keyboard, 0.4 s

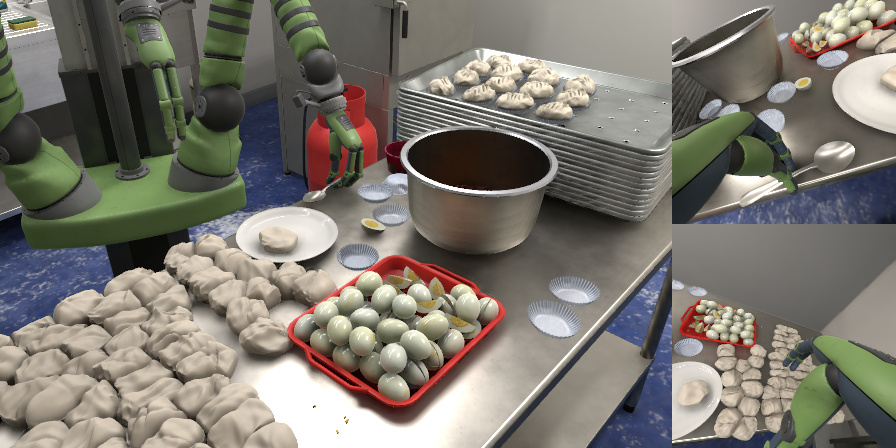R -282 387 953, 0 100 0, 34 0 -94, 118, tips 15 -28 141, 23 110 144, 6 110 144. L -17 659 1227, -21 98 -1, -79 -16 59, 9, tips 15 -28 147, 23 -52 144, 6 -53 144. Camera 1526, -1 53 84, 100 2 0

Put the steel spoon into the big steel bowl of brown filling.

L> x9 thumb 0 -5 0 index -1 4 -2 middle 0 1 -1
